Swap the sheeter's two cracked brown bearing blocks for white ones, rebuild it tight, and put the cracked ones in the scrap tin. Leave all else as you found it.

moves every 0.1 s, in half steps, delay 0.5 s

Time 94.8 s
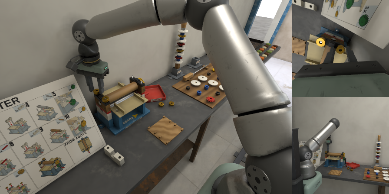C538 R453596386500600500405500532036e538514362

R500500500500608500500
R500500500500608500500
R500500498500606500500
R500500500500606500500e483486479
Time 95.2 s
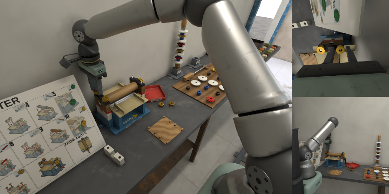C538 R453596386500600500435500576036e536511359

R500500500500608500500
R500500500500608500500
R500500500500606500500
R500500502500606500500e483490479
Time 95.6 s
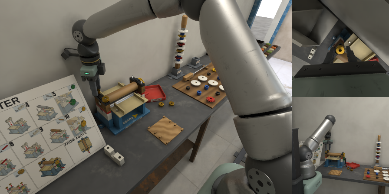C538 R453596386500600500522500597036e531505352

R500500500500608500500
R500500500500608500500
R500500498500606500500
R500500500500606500500e485494481
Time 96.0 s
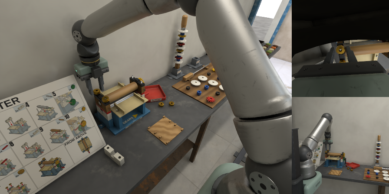C538 R453596385500600500582500558036e528503348

R500500500500606500500
R500500500500596500500
R500500500500580500500
R500500500500546500500
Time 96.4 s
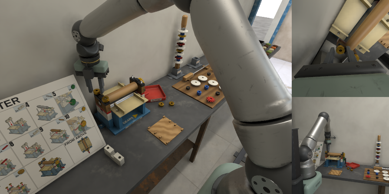C538 R453596386500600500598500479036e524501343

R500500500500514500500
hold
R502500500500500500464
hold
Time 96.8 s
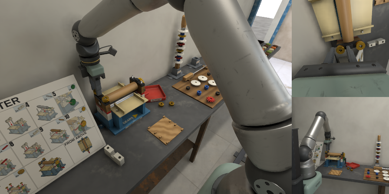C538 R453596385500600500547500412036e519499337

R500500500
hold
R500500500500492500500
R500500500500460500500
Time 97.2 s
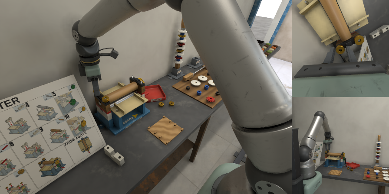C538 R453596386500600500535500406036e519499337

R500500500500424500500
R500500500500404500500e519506525
R500500500500396500500
R500500500500392500500
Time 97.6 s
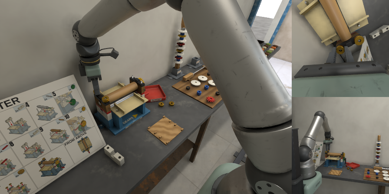C538 R453596386500600500535500406025e519499337

R500500500500392500500
R500500500500392500500e521510525
R500500498500394500500
R500500498500394500500
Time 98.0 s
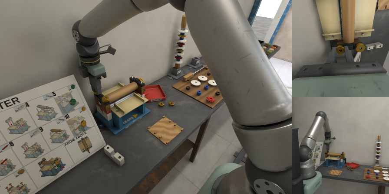C538 R453596386500600500582500443025e523500341

R500500500500392500500e521514527
R500500500500392500500
R500500500500392500500
R500500500500392500500
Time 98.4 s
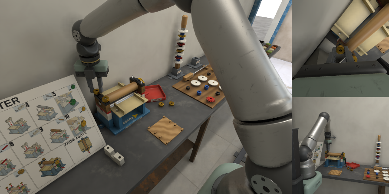C538 R453596386500600500599500512025e526501345

R500500500500392500500e519520527
R500500500500392500500
R500500500500392500500
R500500500500394500500e517524525
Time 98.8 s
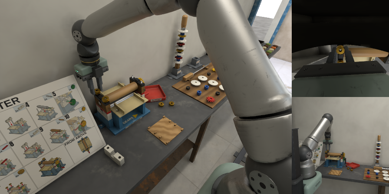C538 R453596386500600500558500581025e530504351

R500500500500396500500
R500500500500410500500
R500500500500428500500
R500500500500452500500
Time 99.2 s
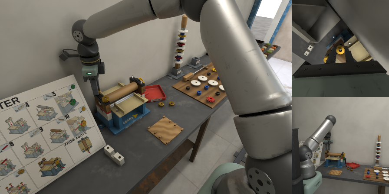C538 R453596386500600500478500598025e534508357

R500500500500472500511
R500500500
R500500500500496500500
hold
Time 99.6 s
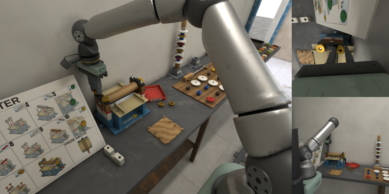C538 R453596386500600500416500555025e537513361

hold
hold
R500500500500544500500e496494494
R500500500500586500500
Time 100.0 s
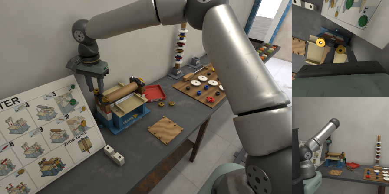C538 R453596386500600500405500532036e538514363

R500500500500600500500
R500500500500602500500e487480479
R500500500500604500500
R502500500500602500500
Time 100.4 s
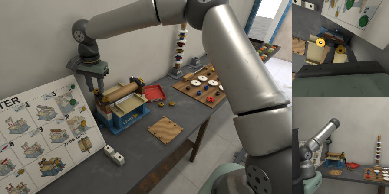C538 R453596386500600500407500536036e538514363

R500500500500592500500
R500502500500576500500e489490487
R498506500500544500500
R500508500500514500500
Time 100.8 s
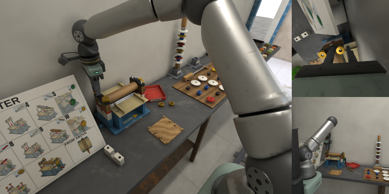C538 R453596386500600500458500591036e535510358

R500506500
R500502500500500500500
R500500500500500500464
hold
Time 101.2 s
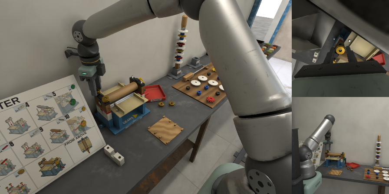C538 R453597386500600500522500597036e532507354

hold
hold
hold
R500494500
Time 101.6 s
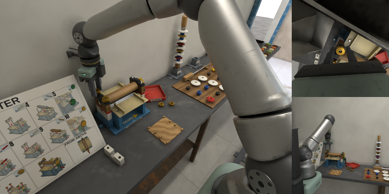C538 R453598386500600500524500597034e532507354

R500488500
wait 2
R500500500
hold
R500498500
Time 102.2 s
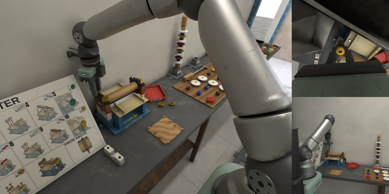C538 R453597386500600500524500597025e532506354

R500492500
R500484500
R500474498
R502466496500504500500
R513458483500522500500
